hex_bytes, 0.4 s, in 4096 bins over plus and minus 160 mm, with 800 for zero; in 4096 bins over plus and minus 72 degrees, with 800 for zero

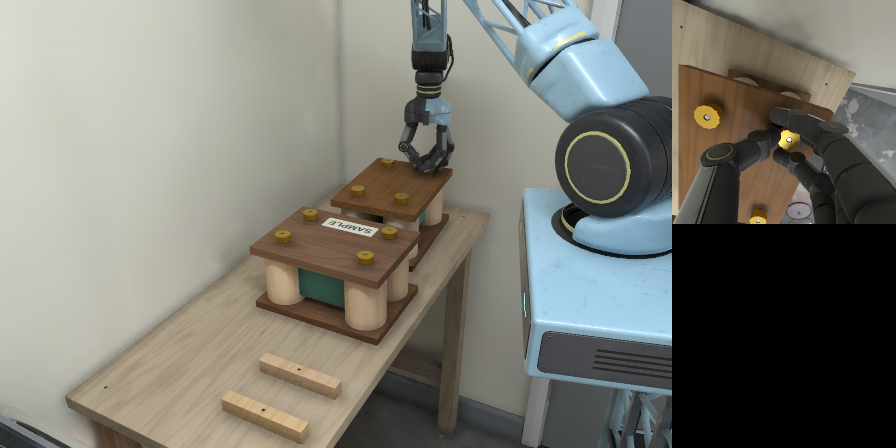R 212 580 1422, 0 100 0, 98 0 -21, 23, tips 0 -16 174, 30 -9 172, 0 30 179, -30 -4 172. Base. Camera 754, -1 47 88, 100 3 0

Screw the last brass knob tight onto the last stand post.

8098038008057FC914F358008008008007F18008007EF7F88007F080B800800800
